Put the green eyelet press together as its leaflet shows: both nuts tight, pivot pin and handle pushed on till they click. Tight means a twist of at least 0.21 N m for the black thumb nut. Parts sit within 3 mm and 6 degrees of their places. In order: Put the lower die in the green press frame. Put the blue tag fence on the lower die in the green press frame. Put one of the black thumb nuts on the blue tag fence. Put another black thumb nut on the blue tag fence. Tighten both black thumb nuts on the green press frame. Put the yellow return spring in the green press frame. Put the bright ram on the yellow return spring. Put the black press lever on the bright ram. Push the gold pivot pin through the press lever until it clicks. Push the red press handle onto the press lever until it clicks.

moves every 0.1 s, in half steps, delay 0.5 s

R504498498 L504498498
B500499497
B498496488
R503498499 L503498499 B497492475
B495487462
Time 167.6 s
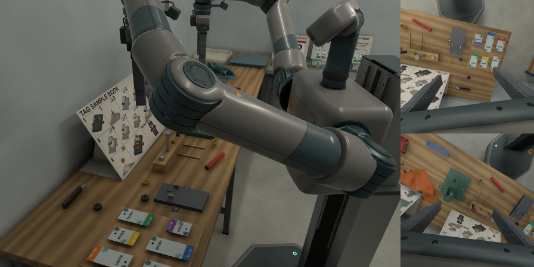C530 R502594559500600500506500400128e578540596 L464581440500600500506500400128e495551370

B493483450
B491480440
B490478432
B489476425
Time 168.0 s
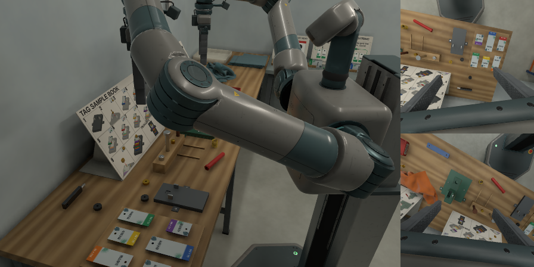C530 R507594563501600500502500400128e583540599 L464581446500600500502500400128e493551376

B489474421
B488474418
B488474419
B488475421
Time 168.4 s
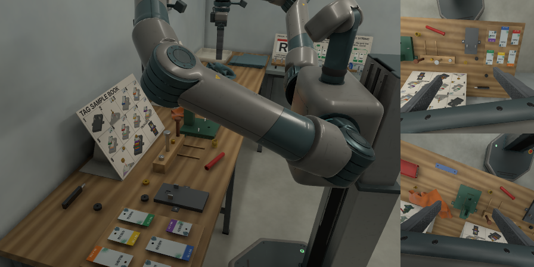C530 R530594586501600500486500401128e611540608 L469581477500600500486500401128e486551403

B490476426
B490478432
B492481441
B493484451
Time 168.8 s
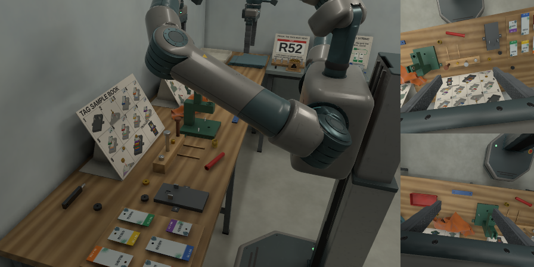C530 R568594610500600499464500407128e652540613 L484581518500600500464500407128e483551441

B495488463
B497492476
B499496489
hold
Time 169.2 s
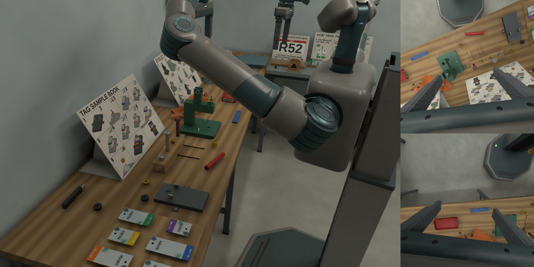C530 R604594623500600499447499416128e687540610 L504581549500600500446500416128e488551474

hold
hold
hold
hold
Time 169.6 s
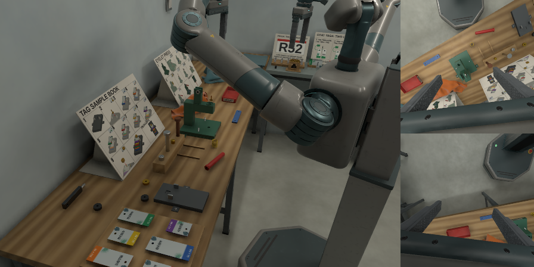C530 R619594626500600499440499420128e701540606 L514581560500600500440500420128e492551487

hold
hold
R508510505495510504460 L494516482502494501460e489498479
R518524516492524509460 L490536468502488504460e479492454
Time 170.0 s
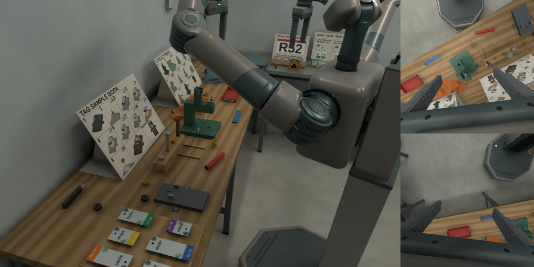C530 R619594626500600500440500420128e701540607 L513581560500600500440500420128e492551487

R532546532482544517460 L481566443505478508460e467482413
R537566542475558522462 L475590423507470511460e463476385
R530588550468568525500 L468608407509464513460e457490376
R516606550462570523500 L464618399508462514483e455508380
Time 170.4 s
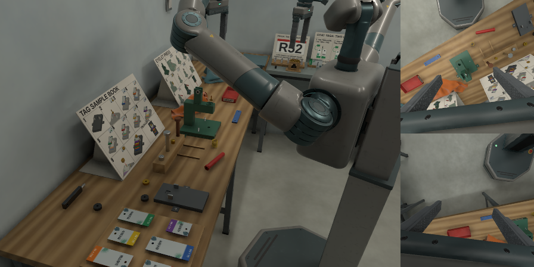C530 R619594626500600499440499420117e701540607 L513582560500600500440500420111e492551486

R490624543457568520500 L462622398508464517500
R463634536453564515500 L461624396509468520500
R437638522453558508500 L461622396510472522500
R418630510454550502500 L465616398510476525500
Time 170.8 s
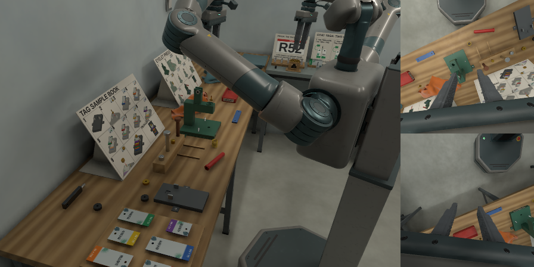C530 R624603632488599489422484439050e710557611 L510593551494600503452499412041e487548471

R420604500463538498500 L471596414507480523500
R430578494473526497500 L477576431504486519500
R443556493480518497500 L482558449504490517500e491518473
R449544491485514498500 L485548455502492515500
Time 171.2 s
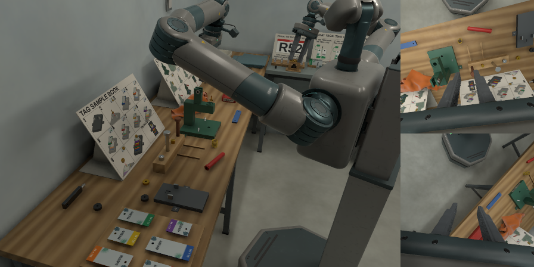C530 R621622639472592473409465476050e713576616 L504612536483598505468500405033e480552455

R448540489486512496500 L485546455502492515500
R426546482484514492500e414602529 L471560444503488521500
R398558474481516486500e382606534 L456580430505486529500
R370562466479518480500e359596537 L434598421504482538500
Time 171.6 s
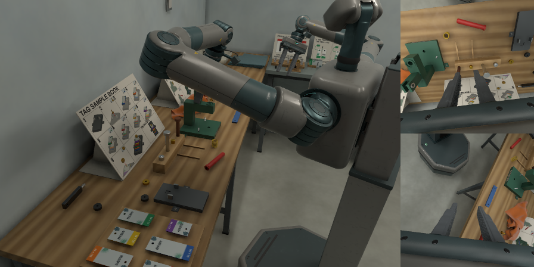C530 R609637639467587462407464498050e703601625 L499626525471596507477500403033e476558446

R354562458483516475500e342574538 L419604419506482544500
R349554455489516472500e338540536 L409604419506482546500
R352552454496516469500e339518531 L406602420505482548500
R361566458504516467500e349506523 L410598429504486543500
